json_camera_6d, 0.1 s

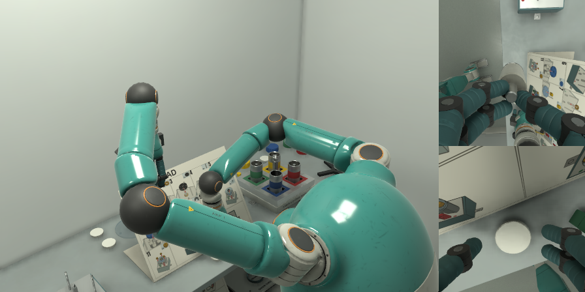R -13 318 1409, 6 89 45, 93 -21 29, 62, tips 0 -40 145, 12 39 147, -12 39 146. L -170 98 1106, 3 89 46, -59 -36 72, 3, tips 0 11 145, 12 -11 147, -12 -6 145. Base. Camera 979, -4 -89 -46
{"right": {"position": [-0.013, 0.318, 1.409], "rotation": [-0.355, -0.407, 0.841, 0.933, -0.209, 0.292], "gripper": 0.062, "thumb": [0.000, -0.040, 0.145], "index": [0.012, 0.039, 0.147], "middle": [-0.012, 0.039, 0.146]}, "left": {"position": [-0.170, 0.098, 1.106], "rotation": [-0.806, 0.293, -0.515, -0.592, -0.355, 0.724], "gripper": 0.003, "thumb": [0.000, 0.011, 0.145], "index": [0.012, -0.011, 0.147], "middle": [-0.012, -0.006, 0.145]}, "base": [0.000, 0.000, 0.000]}

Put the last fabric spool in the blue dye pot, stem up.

{"right": {"position": [-0.009, 0.339, 1.411], "rotation": [-0.355, -0.410, 0.840, 0.933, -0.215, 0.289], "gripper": 0.052, "thumb": [0.000, -0.032, 0.145], "index": [0.012, 0.031, 0.147], "middle": [-0.012, 0.031, 0.146]}, "left": {"position": [-0.170, 0.098, 1.106], "rotation": [-0.806, 0.293, -0.515, -0.592, -0.355, 0.724], "gripper": 0.000, "thumb": [0.000, 0.007, 0.143], "index": [0.012, -0.003, 0.144], "middle": [-0.012, -0.007, 0.145]}, "base": [0.000, 0.000, 0.000]}
